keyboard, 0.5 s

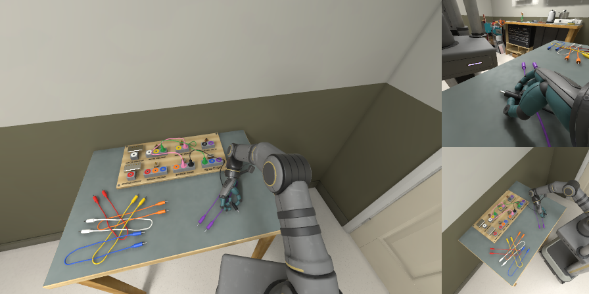R 50 654 317, 37 73 -57, -84 0 -55, 12, tips 15 22 91, 14 57 91, 6 37 62. Base. Camera 653, 0 71 70, 100 0 0

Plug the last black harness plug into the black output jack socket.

> x7 thumb 0 5 0 index 1 -5 0
